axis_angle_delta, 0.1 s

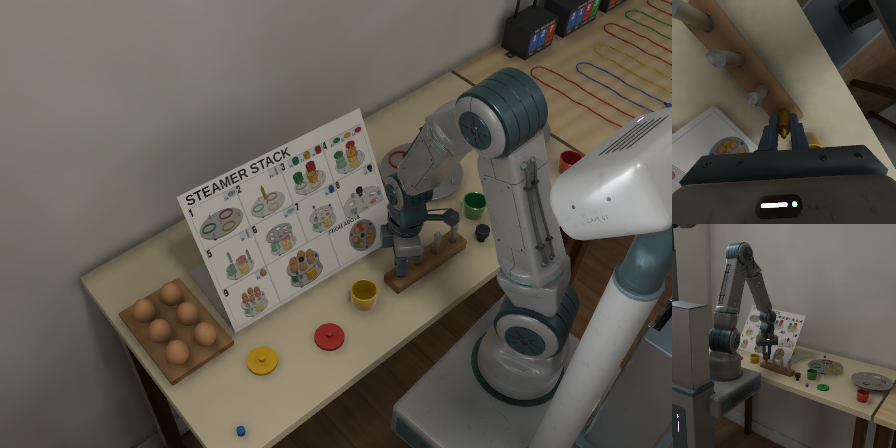R 364 -32 57, 0 0 -100, -77 64 0, 15. Base. Camera -162 700 1187, 46 -48 -75, -72 -70 0

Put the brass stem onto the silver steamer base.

position: 0.0 0.0 0.3; gripper: 0.0
base: 0.0 0.0 0.0
